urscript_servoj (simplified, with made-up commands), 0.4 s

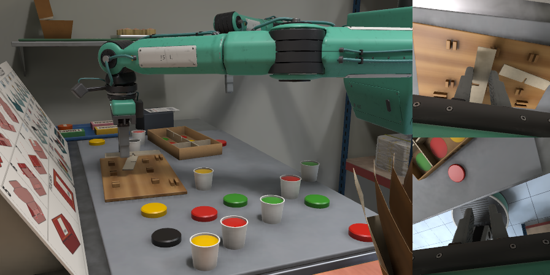R joints 113 72 -103 123 -73 84 -123, 459 -308 171, 1 20 -98, -11 -97 -20, 24. L joints 91 5 -95 40 97 -86 40, 792 63 83, 1 -5 -100, 9 -99 5, 25. Torso joints 521. Base. Camera 770 993 332, -17 -96 -23, -98 18 0
right: servoj([1.9708, 1.2489, -1.8043, 2.1494, -1.2689, 1.4602, -2.1457])
right: rq_move(199)
left: servoj([1.5908, 0.0927, -1.6579, 0.6957, 1.6851, -1.4933, 0.6912])
left: rq_move(197)
set_torso([0.521])
set_base([0.000, 0.000, 0.0000])

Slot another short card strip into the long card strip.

right: servoj([1.8906, 1.1058, -1.7727, 1.9254, -1.0584, 1.2462, -2.3353])
left: servoj([1.6357, 0.2016, -1.5432, 0.9227, 1.8096, -1.4334, 0.7918])
left: rq_move(210)
set_torso([0.523])
set_base([0.000, 0.000, 0.0002])
